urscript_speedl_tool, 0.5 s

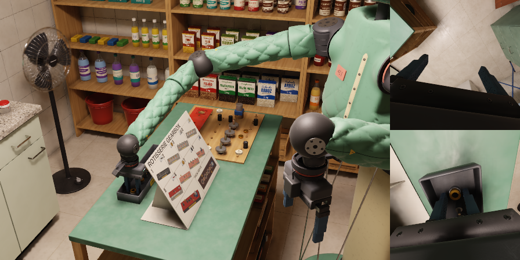R -279 1104 1436, 0 100 0, -95 0 31, 34. L 215 649 730, 0 100 0, 33 0 -94, 110. Base. Camera 1135, -1 50 86, 100 3 0

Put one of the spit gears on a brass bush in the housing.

speedl(in_tool([-0.041, -0.001, -0.127, 0.00, 0.00, 0.00]), a=5) # right
rq_move(191) # right
speedl(in_tool([-0.001, 0.000, 0.000, 0.00, 0.00, 0.00]), a=5) # left
rq_move(0) # left
set_base([0.000, 0.000, 0.000])
